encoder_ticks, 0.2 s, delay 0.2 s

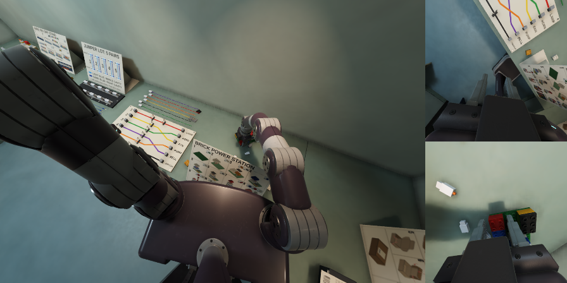R joints -13 85 12 47 -1 36 -108, 550 -72 32, 1 0 -100, 85 53 0, 46. L joints 61 -1 11 127 0 43 -32, 193 424 400, 0 0 -100, 50 -87 0, 38. Torso joints 848. Base. Head 12 60. Camera 8 15 927, 49 10 -87, 21 -98 0
1895,3014,2181,2581,2042,2459,819,46,2741,2040,2174,3493,2052,2534,1689,38,848,0,0,2048,2184,2730

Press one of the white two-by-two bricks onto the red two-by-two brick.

1858,2905,2227,2680,2069,2427,723,46,2741,2040,2174,3493,2052,2534,1690,38,848,0,0,2048,2184,2730
